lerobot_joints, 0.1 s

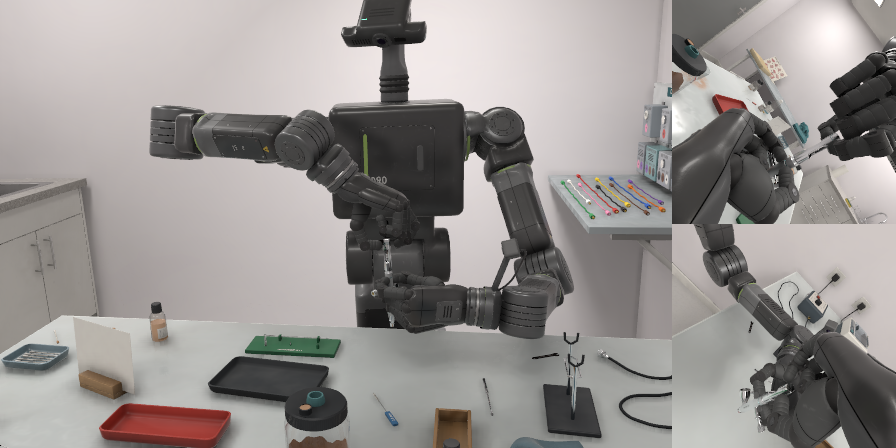R joints 103 37 -98 96 127 -55 -45, 441 -36 221, 1 10 -99, -6 99 10, 8, tips 17 31 106, 18 63 108, 7 44 69, -10 41 60, -22 40 55. L joints 34 11 -27 75 116 -72 15, 434 -46 172, -67 -73 13, -73 68 1, 0, tips 18 -35 106, 19 -55 108, 7 -45 63, -10 -43 56, -22 -42 51. Torso joints 370. Base. Camera 1378 -68 502, -97 -5 -24, -4 100 -4
{"right_j1.pos": 102.7, "right_j2.pos": 36.8, "right_j3.pos": -97.7, "right_j4.pos": 95.5, "right_j5.pos": 127.3, "right_j6.pos": -54.8, "right_j7.pos": -44.7, "right_grip.pos": 8, "right_thumb_x.pos": 17.5, "right_thumb_y.pos": 30.9, "right_thumb_z.pos": 106.1, "right_index_x.pos": 17.9, "right_index_y.pos": 63.2, "right_index_z.pos": 108.0, "right_middle_x.pos": 6.5, "right_middle_y.pos": 44.4, "right_middle_z.pos": 68.5, "right_ring_x.pos": -9.9, "right_ring_y.pos": 41.3, "right_ring_z.pos": 60.4, "right_little_x.pos": -22.0, "right_little_y.pos": 39.9, "right_little_z.pos": 54.7, "left_j1.pos": 34.1, "left_j2.pos": 11.1, "left_j3.pos": -27.4, "left_j4.pos": 74.9, "left_j5.pos": 116.3, "left_j6.pos": -71.5, "left_j7.pos": 14.8, "left_grip.pos": 0, "left_thumb_x.pos": 18.3, "left_thumb_y.pos": -34.9, "left_thumb_z.pos": 106.0, "left_index_x.pos": 19.0, "left_index_y.pos": -54.6, "left_index_z.pos": 107.6, "left_middle_x.pos": 6.6, "left_middle_y.pos": -45.3, "left_middle_z.pos": 62.9, "left_ring_x.pos": -10.0, "left_ring_y.pos": -42.7, "left_ring_z.pos": 55.9, "left_little_x.pos": -22.0, "left_little_y.pos": -41.6, "left_little_z.pos": 50.5, "t1.pos": 370.3, "forward.pos": 0.0, "left.pos": 0.0, "turn_left.pos": 0.0}

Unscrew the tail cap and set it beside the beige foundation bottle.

{"right_j1.pos": 113.8, "right_j2.pos": 38.4, "right_j3.pos": -110.4, "right_j4.pos": 105.4, "right_j5.pos": 116.8, "right_j6.pos": -39.0, "right_j7.pos": -15.9, "right_grip.pos": 8, "right_thumb_x.pos": 17.4, "right_thumb_y.pos": 31.1, "right_thumb_z.pos": 106.0, "right_index_x.pos": 17.9, "right_index_y.pos": 63.1, "right_index_z.pos": 107.6, "right_middle_x.pos": 6.5, "right_middle_y.pos": 43.8, "right_middle_z.pos": 73.7, "right_ring_x.pos": -9.9, "right_ring_y.pos": 40.2, "right_ring_z.pos": 65.6, "right_little_x.pos": -21.0, "right_little_y.pos": 38.9, "right_little_z.pos": 58.8, "left_j1.pos": 34.0, "left_j2.pos": 10.7, "left_j3.pos": -27.2, "left_j4.pos": 74.6, "left_j5.pos": 116.6, "left_j6.pos": -71.7, "left_j7.pos": 14.7, "left_grip.pos": 0, "left_thumb_x.pos": 20.5, "left_thumb_y.pos": -54.0, "left_thumb_z.pos": 96.0, "left_index_x.pos": 24.0, "left_index_y.pos": -33.7, "left_index_z.pos": 88.7, "left_middle_x.pos": 6.6, "left_middle_y.pos": -45.4, "left_middle_z.pos": 63.0, "left_ring_x.pos": -10.5, "left_ring_y.pos": -42.2, "left_ring_z.pos": 56.5, "left_little_x.pos": -21.5, "left_little_y.pos": -41.6, "left_little_z.pos": 50.9, "t1.pos": 369.3, "forward.pos": 0.0, "left.pos": 0.0, "turn_left.pos": 0.0}
